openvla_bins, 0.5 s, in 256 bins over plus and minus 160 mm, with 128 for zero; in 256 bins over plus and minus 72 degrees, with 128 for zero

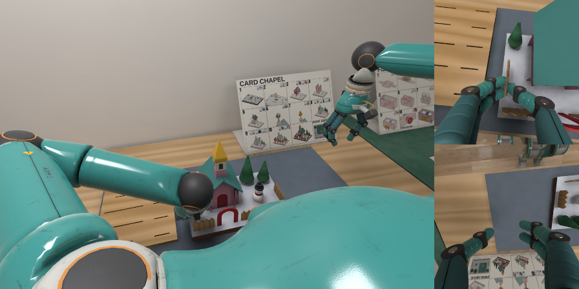R 372 -20 717, 3 81 58, -98 14 -15, 42, tips 0 -30 145, 12 29 147, -12 29 147. L -70 185 673, -12 41 90, 96 -19 22, 0, tips 0 8 145, 12 -7 147, -12 -7 146. Base. Camera 1429, -3 -82 -58

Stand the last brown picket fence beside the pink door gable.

128 128 128 128 128 128 85 128 128 128 128 128 128 128 128 128 127 133 132 128 127 128 0 128 128 128 128 128 128 128 128 128 128 128 128
